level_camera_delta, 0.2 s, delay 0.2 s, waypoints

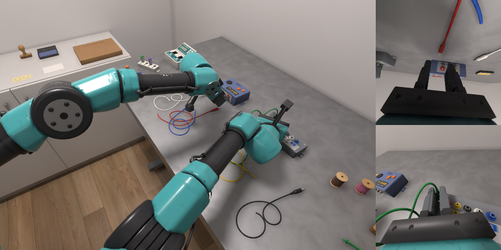R 298 506 523, 51 25 82, 85 0 -52, 9. L 112 509 637, 48 84 26, -49 0 87, 32. Camera 567, 0 72 70, 100 0 0

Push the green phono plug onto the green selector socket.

R499513499498498501491 L500500500501500501500
